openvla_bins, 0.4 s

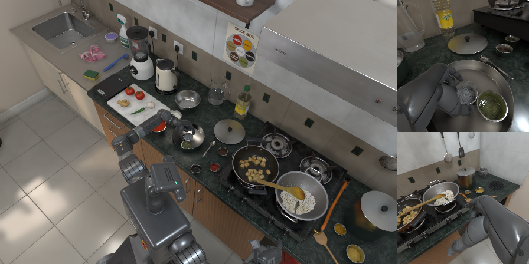R 266 436 1121, -4 -14 99, 100 2 4, 72, tips 15 -12 123, 15 105 124, 6 44 75, -10 40 66, -22 39 60. L -64 25 1800, 24 85 46, -82 43 -37, 41, tips 14 -8 124, 15 -85 126, 6 -43 70, -10 -40 60, -21 -39 55. Base. Camera 1499, 5 -60 -80

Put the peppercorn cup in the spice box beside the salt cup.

128 128 128 128 128 128 192 128 128 128 128 128 128 128 128 128 128 128 128 128 128 128 131 117 100 130 130 133 110 129 128 128 128 128 128 128 128 130 128 128 131 128 127 130 128 128 128
